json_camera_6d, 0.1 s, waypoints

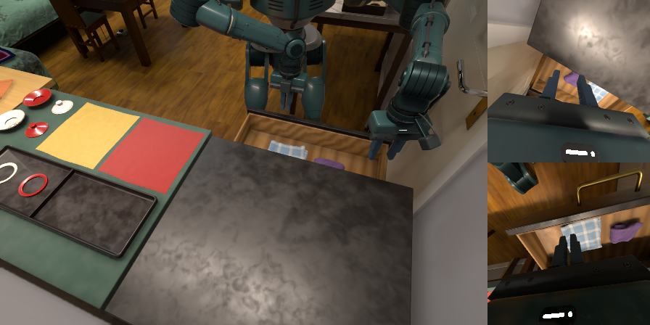R 145 -194 922, 2 69 73, 93 25 -26, 7. L 334 -21 649, 5 61 79, -100 0 7, 34. Base. Camera 1414, -5 -60 -79
{"right": {"position": [0.145, -0.194, 0.922], "rotation": [0.362, -0.680, 0.638, 0.932, 0.252, -0.260], "gripper": 0.007}, "left": {"position": [0.334, -0.021, 0.649], "rotation": [-0.041, 0.792, -0.610, -0.998, 0.000, 0.067], "gripper": 0.034}, "base": [0.000, 0.000, 0.000]}

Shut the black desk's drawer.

{"right": {"position": [0.172, -0.210, 0.968], "rotation": [0.363, -0.637, 0.680, 0.932, 0.248, -0.264], "gripper": 0.009}, "left": {"position": [0.334, -0.021, 0.650], "rotation": [-0.047, 0.792, -0.608, -0.998, -0.005, 0.070], "gripper": 0.034}, "base": [0.000, 0.000, 0.000]}
